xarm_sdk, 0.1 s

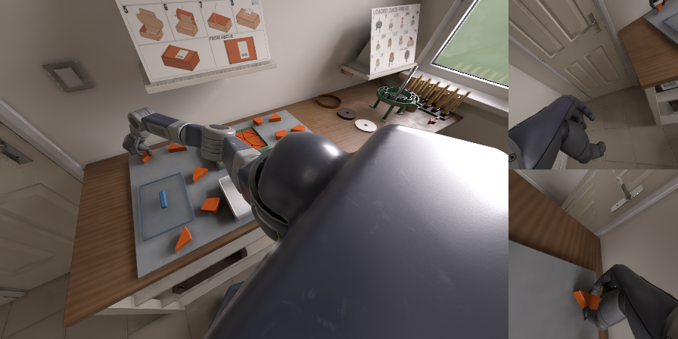R 757 -306 42, 13 -23 -97, 88 48 0, 14, tips 15 24 124, 15 63 126, 7 44 71, -10 40 63, -21 39 57. L 382 379 171, 0 0 -100, -98 17 0, 28, tips 15 -17 124, 15 -76 125, 6 -43 74, -10 -40 66, -21 -39 59. Base. Head -61 50. Camera 71 -67 577, 31 -57 -77, -88 -48 0
right.set_servo_cartesian([756.5, -305.9, 41.8, 179.9, 15.0, 118.7])
right.set_gripper_position(126)
right.move_thumb(15.1, 24.3, 124.4)
right.move_index(15.2, 63.3, 125.5)
right.move_middle(6.7, 43.7, 71.2)
right.move_ring(-9.8, 39.7, 63.3)
right.move_little(-21.0, 38.9, 57.1)
left.set_servo_cartesian([382.4, 379.4, 170.6, -179.9, 0.0, -100.0])
left.set_gripper_position(246)
left.move_thumb(15.0, -16.9, 124.4)
left.move_index(15.0, -76.0, 125.4)
left.move_middle(6.3, -43.4, 73.9)
left.move_ring(-9.8, -39.9, 66.1)
left.move_little(-21.1, -38.8, 59.3)
base.move(0.0, 0.0, 0.0)
head.move(-61.4, 50.0)

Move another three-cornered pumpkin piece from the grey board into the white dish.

right.set_servo_cartesian([755.9, -306.1, 56.4, 178.9, 17.3, 118.5])
right.set_gripper_position(0)
right.move_thumb(15.4, 31.3, 123.4)
right.move_index(16.3, 56.3, 123.9)
right.move_middle(6.7, 43.7, 68.3)
right.move_ring(-9.8, 39.8, 61.3)
right.move_little(-20.0, 38.9, 54.5)
left.set_gripper_position(244)
left.move_thumb(15.0, -16.7, 124.4)
left.move_index(15.0, -75.5, 125.3)
left.move_middle(6.3, -43.5, 73.8)
left.move_ring(-9.9, -40.0, 65.7)
left.move_little(-20.8, -38.7, 59.2)
